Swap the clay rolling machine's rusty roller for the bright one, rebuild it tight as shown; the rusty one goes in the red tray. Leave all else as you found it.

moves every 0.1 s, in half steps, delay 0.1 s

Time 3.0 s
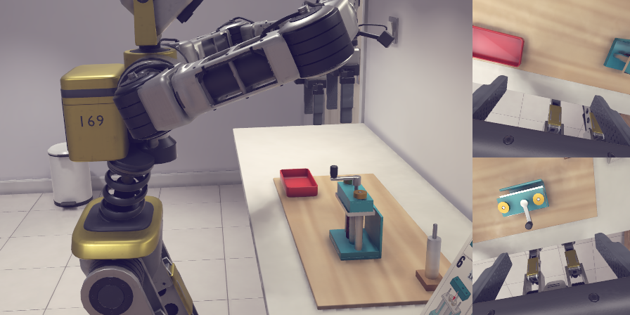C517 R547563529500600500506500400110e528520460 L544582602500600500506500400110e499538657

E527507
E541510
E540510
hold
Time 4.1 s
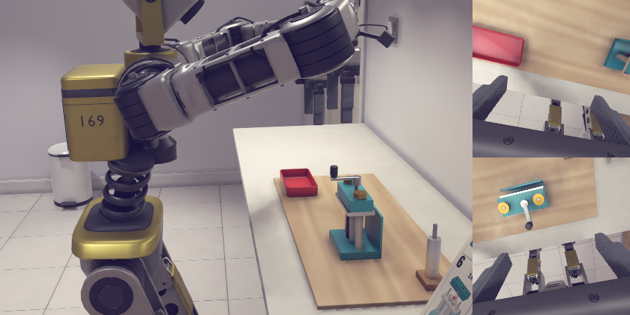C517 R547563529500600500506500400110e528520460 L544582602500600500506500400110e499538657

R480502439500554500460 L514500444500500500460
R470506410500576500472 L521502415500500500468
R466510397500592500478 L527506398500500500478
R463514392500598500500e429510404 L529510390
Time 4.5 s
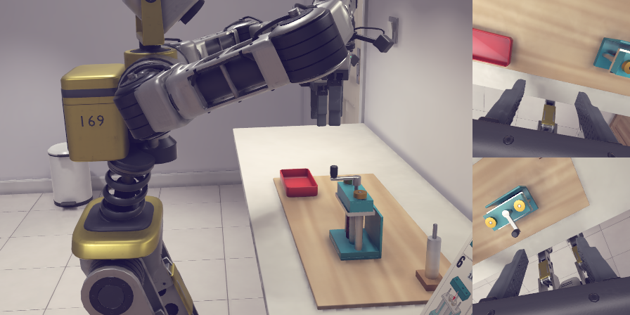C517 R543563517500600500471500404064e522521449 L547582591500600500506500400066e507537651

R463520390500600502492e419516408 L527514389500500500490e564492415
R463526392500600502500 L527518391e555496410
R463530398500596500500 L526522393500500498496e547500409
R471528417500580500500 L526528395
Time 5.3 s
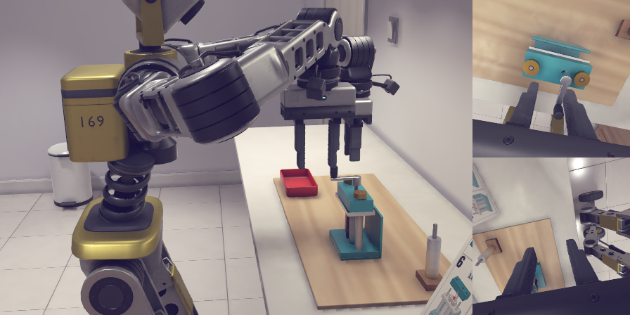C517 R530573479500600500400500494040e493532419 L558591544499600500506500400034e529539608

L502502492498500500497
L500500500500500500497
hold
hold
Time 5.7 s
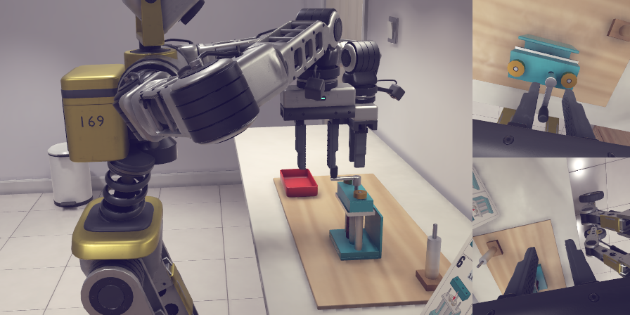C517 R530572479500600500400500494037e493532419 L559592542500600500506500400031e529539607

hold
L501518502498502500500
L501536502
L501538502
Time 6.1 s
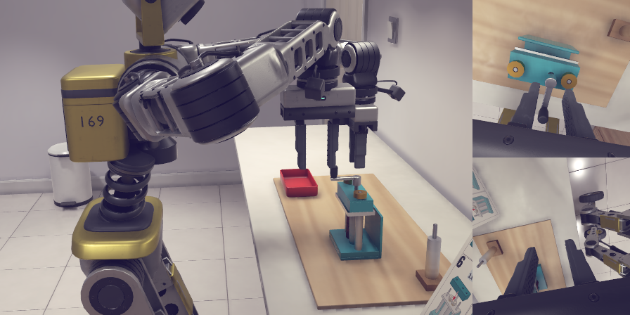C517 R530572479500600500400500494037e493532419 L559595542500600500506500400031e529541608

L502530499500500498500
L500524500
L498518500
L500512500
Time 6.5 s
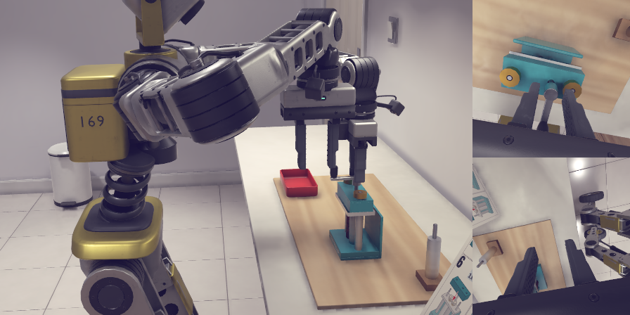C517 R530572479500600500400500494037e493532419 L559601542501600500505500400031e530544608

L500508500
hold
hold
L500500500500500500469
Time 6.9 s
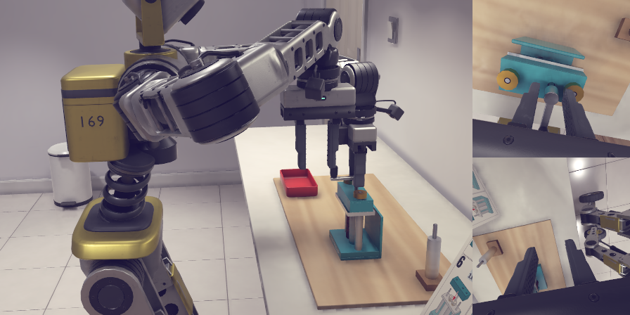C517 R530572479500600500400500494037e493532419 L559602542501600500506500400031e530545608

hold
hold
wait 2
L500496500
L500492500e501488496
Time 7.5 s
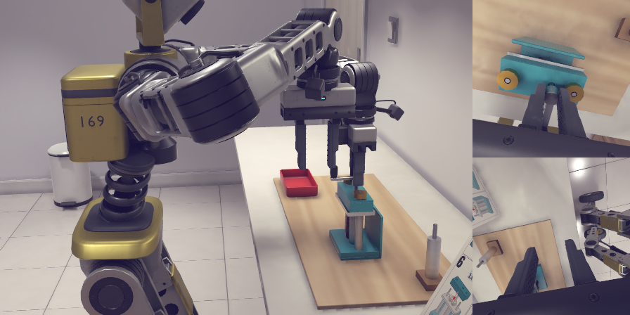C517 R530572479500600500400500494037e493532419 L559602542501600500506500400017e530545608

L500488498
L500484500
L500482502
L500478500
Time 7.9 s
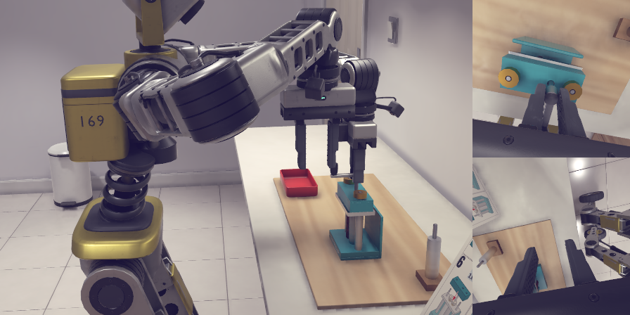C517 R530572479500600500400500494037e493532419 L559600542501600500505500400017e530543608

L500484500
hold
L500500500
hold
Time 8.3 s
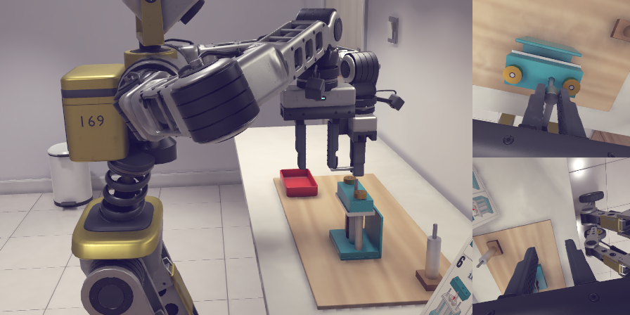C517 R530572479500600500400500494037e493532419 L559597542501600500506500400017e529541608

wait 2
L502482500
L505466505
L522470530500500498500
L542484556501500494500
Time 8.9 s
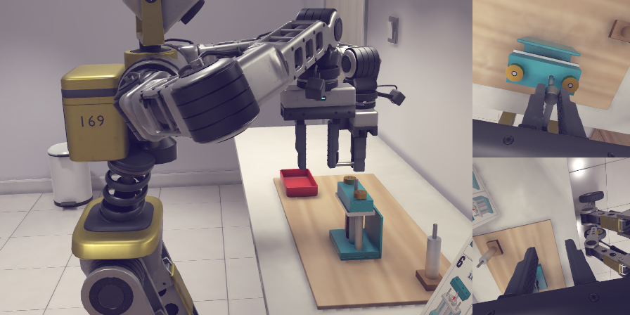C517 R530572479500600500400500494037e493532419 L560594542500600500506500400017e529540608

L559506578500500490500
L569526589501500488500
L567554586501500486500e489520547
L561574579501500486500
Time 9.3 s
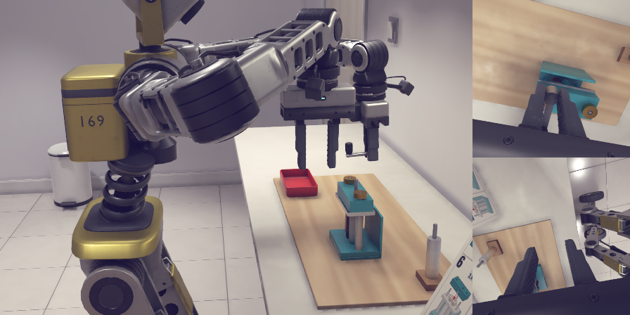C517 R530572479500600500400500494037e493532419 L574596560508600500506500400017e527542620

R500500500 L553590569501500486500
L548598563501500486500
L547602559499500487500
L544598556499500487500e491546512
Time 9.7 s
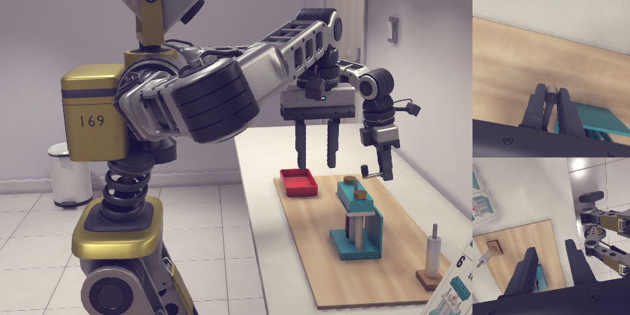C517 R530572479500600500400500494037e493532419 L585616575518598501505500400017e525553626

L536580548501500488500
L527558533
L515532516501500496500
hold
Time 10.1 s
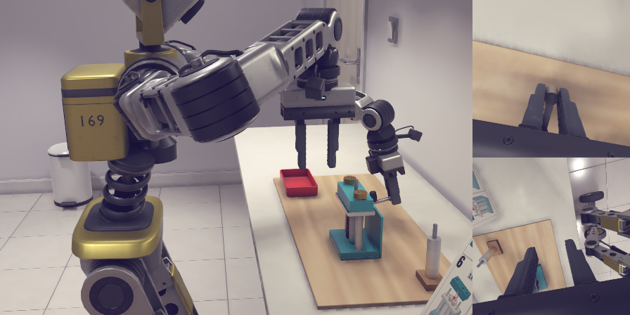C517 R530572479500600500400500494037e493532419 L592631584524597501505500400017e524558626

hold
hold
hold
hold
L504516501
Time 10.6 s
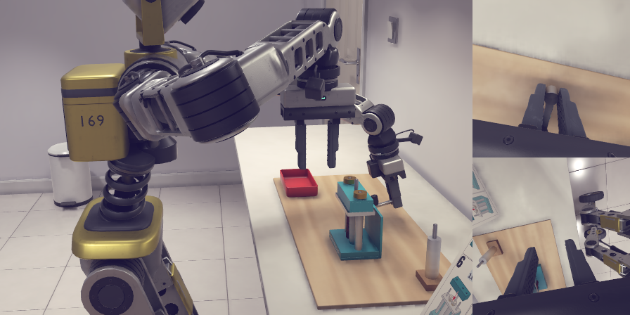C517 R530572479500600500400500494037e493532419 L593632585525597502505500400017e523559626

L508532500
L508534500
L506524499
L504514501
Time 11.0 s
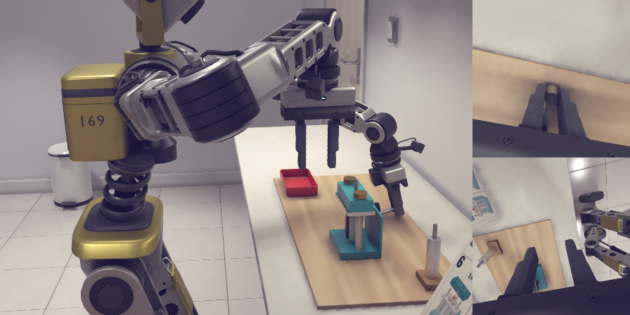C517 R530572479500600500400500494037e493532419 L594638585525597502505500400017e524563623

L502508500500500500513
hold
hold
hold
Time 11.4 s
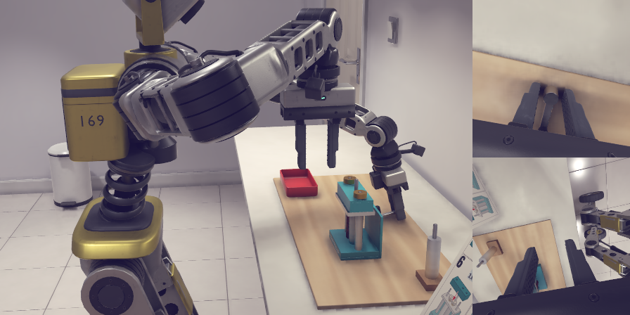C517 R530572479500600500400500494037e493532419 L594639585525597502505500400030e524563622

L498498500
L494478499
L490456500500502500500
L482440498504516501500e498458526
L477434492510536502500
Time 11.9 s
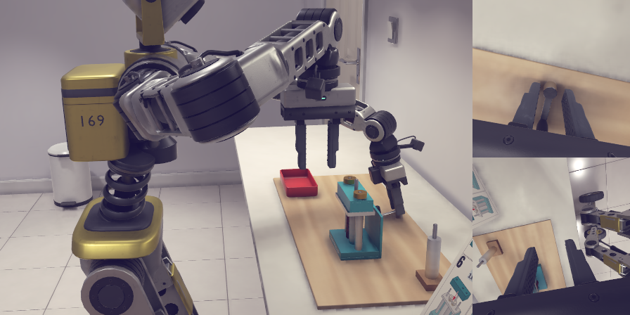C517 R530572479500600500400500494037e493532419 L593635584525597501505500400030e524561625

L475440486515562506500
L476454482519584507500
L478462482521594507500
L478462482520596509500e502472499
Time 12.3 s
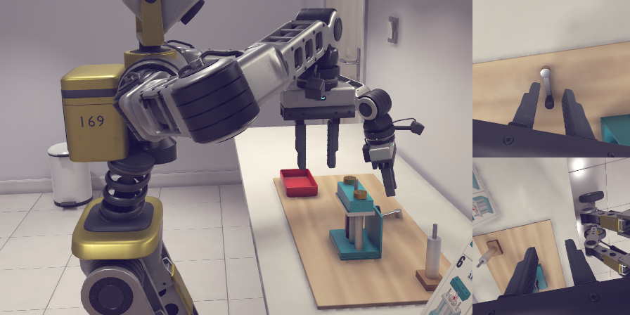C517 R530572479500600500400500494037e493532419 L588622582523597501462510408030e523553629

L476462480518596509500e503470497
L476464480519596507500e503476497
L478464480517596506500e501478496
L478466480517596508500e501482496
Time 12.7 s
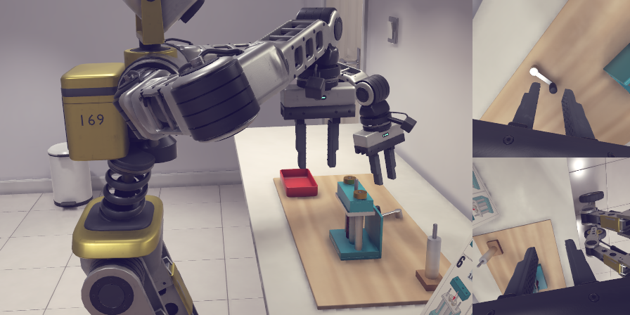C517 R530572479500600500400500494037e493532419 L582613577518598501407517468030e524546628

L477466478515598508500e501478494
L477470478513598507500
L474472479513598507500
L473474477513598507500
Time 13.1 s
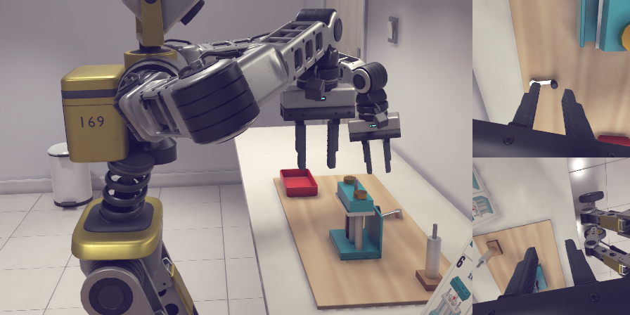C517 R530573479500600500400500494037e493532419 L578606573513599500406513532030e524543627

L473476477511598507500e502482492
R500500500 L473478475509598506500
L471482474507598506500
L469486474506598508503
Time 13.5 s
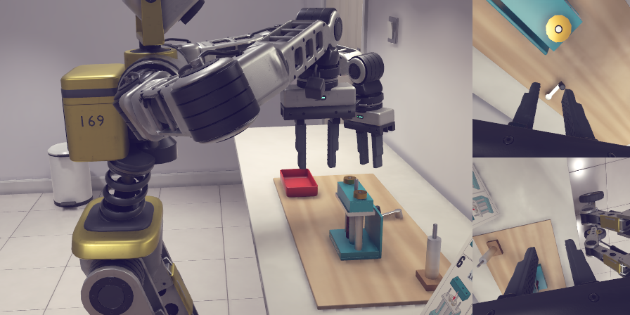C517 R530572479500600500400500494037e493532419 L572601568509600500453504588030e524540626

L469488474506598508500e505496487
L468490472505598505500e502490490
L466492469503598505500
L468496472502594507500
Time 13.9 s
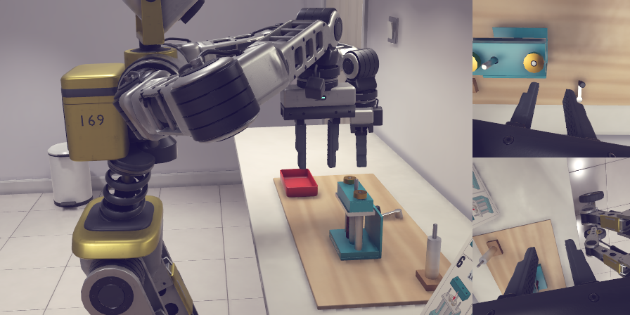C517 R530572479500600500400500494037e493532419 L565598562504600500525499597033e525539624

L473498477501578506500
L480500483499556504500
L490500491500530502500
L497500497
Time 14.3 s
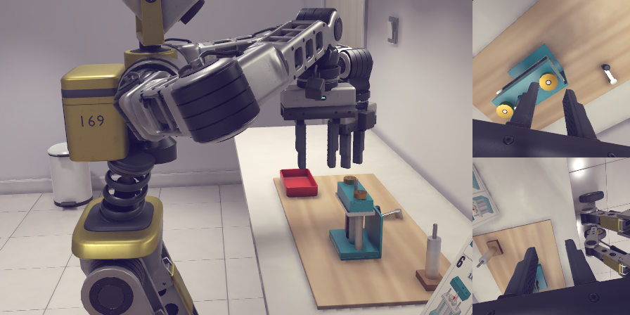C517 R530572479500600500400500494037e493532419 L559597556500600500576500564033e526540621

hold
hold
L500522500
L500544500e503516497
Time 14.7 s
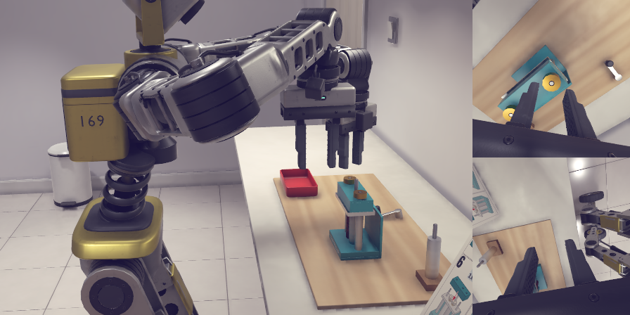C517 R530572479500600500400500494037e493532419 L559598556500600500577500563033e526541621

L500542500
L500528502
L500516500
L502508500500500500467
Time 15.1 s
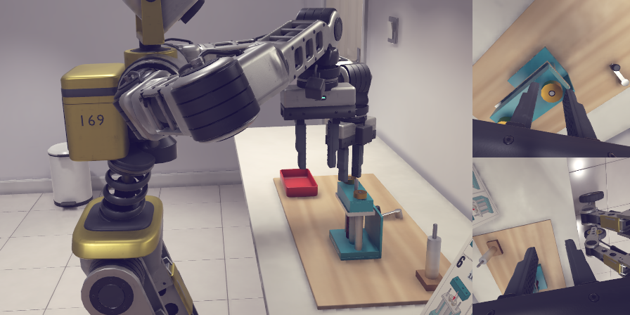C517 R530572479500600500400500494037e493532419 L558606556500600500577500563033e526544621

hold
hold
hold
L500502500500492500500
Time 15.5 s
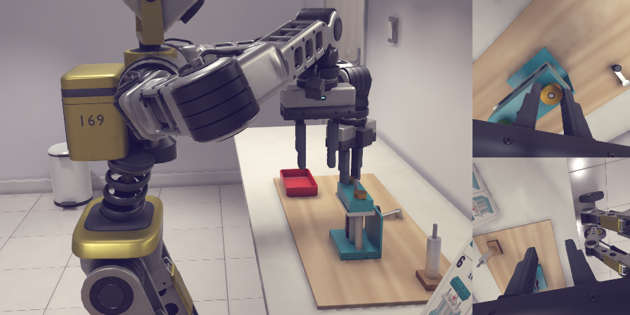C517 R530572479500600500400500494037e493532419 L559606556500600500577500563026e526544621

L500502500500452500500
L500502500500406500500e500496498
L500502500500386500500
L500502500500382500500
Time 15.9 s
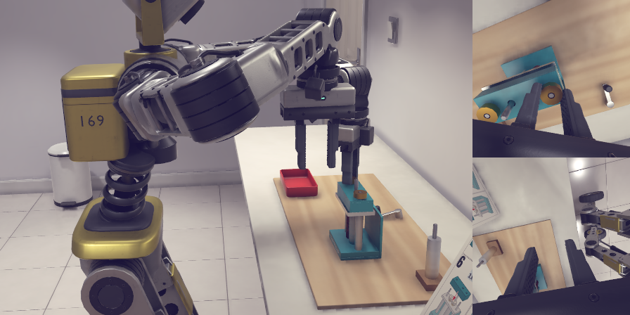C517 R530572479500600500400500494037e493532419 L559606556500600500530500595026e526543621

L500502500500382500500e500498500
L500502500500382500500
L500502500500382500500e500494498
L500502500500382500500
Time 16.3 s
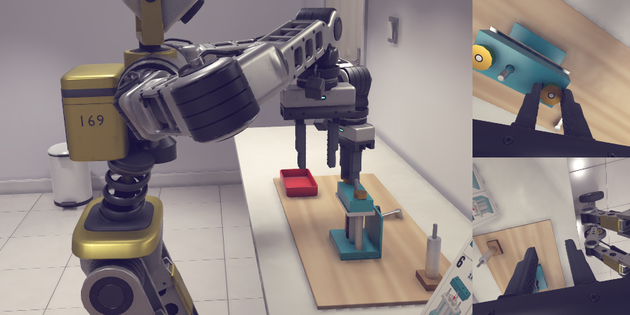C517 R530572479500600500400500494037e493532419 L559606556500600500445500584026e526543621

L500502500500382500500
L500502500500384500500e500496498
L500502500500384500500
L500502500500382500500e501492496
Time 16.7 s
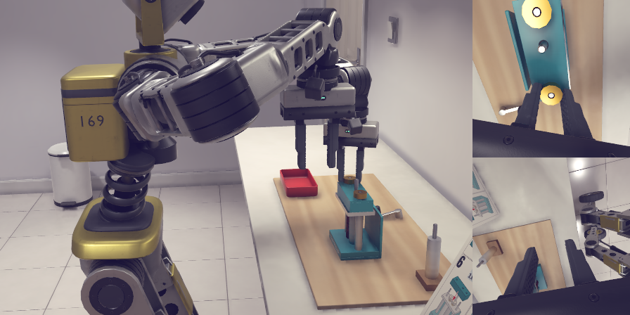C517 R530572479500600500400500494037e493532419 L559606557500600500401500510026e526542621

L500502500500382500500
L500502500500384500500
L500502500500384500500e501494496
L500502500500382500500
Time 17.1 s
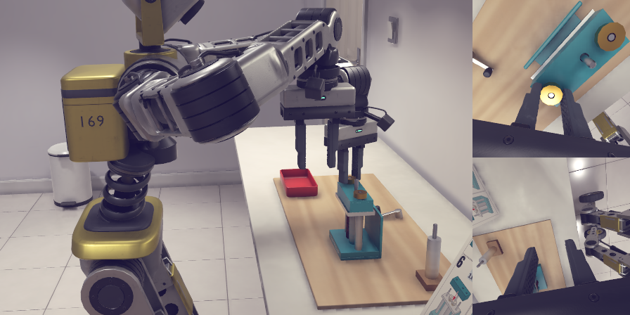C517 R530572479500600500400500494037e493532419 L558606556500600500422500438026e526541621

L500502500500382500500
L500502500500382500500e501494496
L500502500500382500500
L500502500500384500500
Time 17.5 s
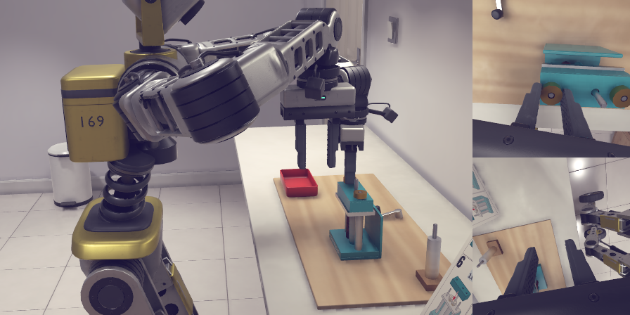C517 R530572479500600500400500494037e493532419 L558606556500600500510500401026e526539620

L500502500500384500500e501494496
L500502500500382500500
L500502500500382500500e501492494
L500502500500384500500
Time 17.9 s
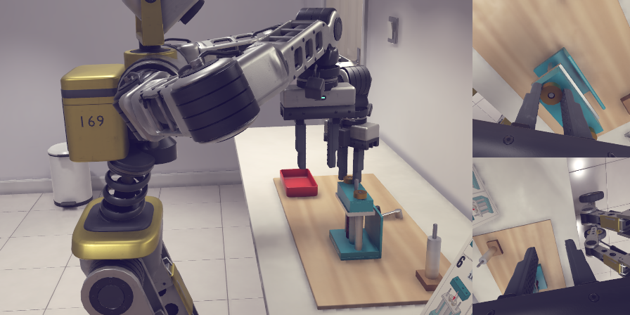C517 R530572479500600500400500494037e493532419 L558606556500600500583500445026e526538620

L500502500500384500500e501490494
L500502500500390500500
L500502500500432500500
L500502500500476500500
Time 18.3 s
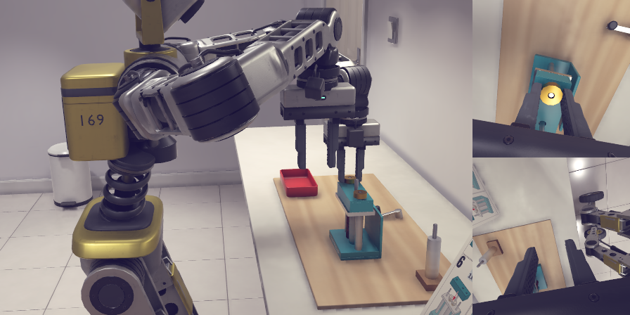C517 R530572479500600500400500494037e493531419 L559606556500600500599500512026e526536619

hold
hold
L500502500500502500510
L500502500500502500505
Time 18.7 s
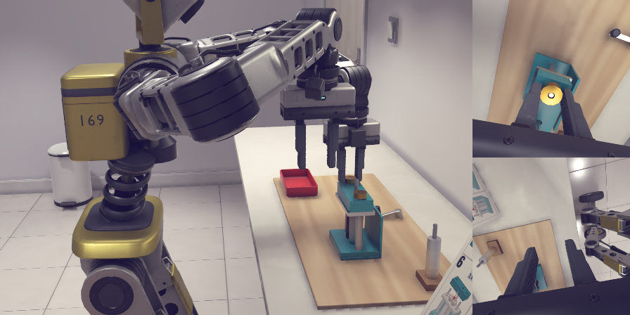C517 R530572479500600500400500494037e493532419 L559606556500600500599500516029e526536619

L500500500500508500500
L500498500500550500500
L500500500500596500500e500504500
L500500500500614500500
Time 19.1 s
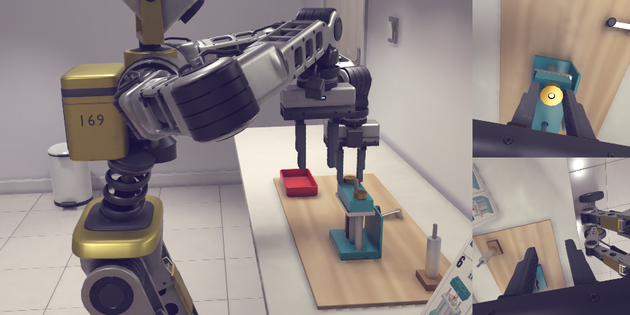C517 R530572479500600500400500494037e493532419 L558606556500600500598500479031e526537620

L500498500500618500500
L500500500500620500500e499504504
L500502500500620500500
L500500498500618500500
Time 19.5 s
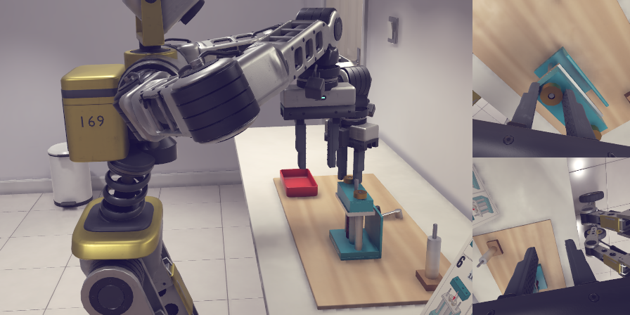C517 R530572479500600500400500494037e493532419 L558606556500600500545500411031e526538620

L500500500500618500500e500504502
L501500502500618500500
L500500500500618500500
L500500500500618500500
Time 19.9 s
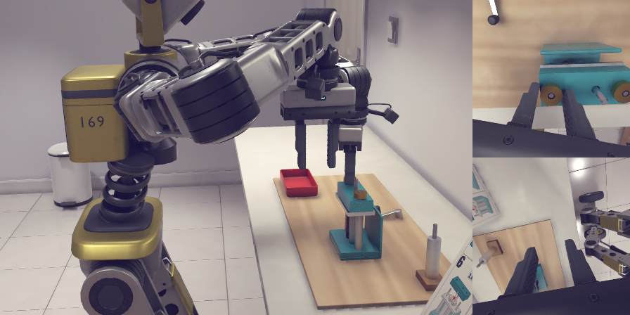C517 R530572479500600500400500494037e493532419 L559606556500600500458500409031e526540620

L500500500502620500500e500500500
L500500500502620500500
L500500498500618500500
L500502500500618500500e500504502
